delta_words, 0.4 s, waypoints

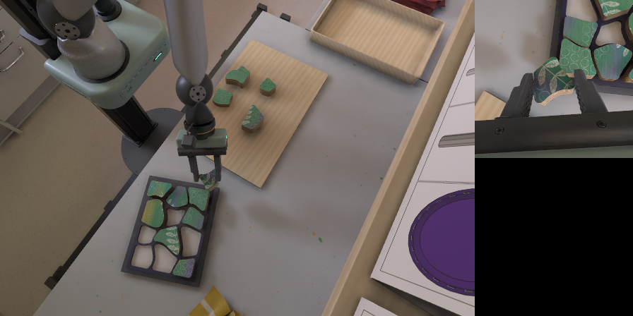R -93 655 182, 4 78 -62, -100 5 0, 45. Camera 758, -3 94 33, 100 3 0

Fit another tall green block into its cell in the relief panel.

R left 75 down 1 near 64 tipnear 4 cw 20 tipleft 2 close 13
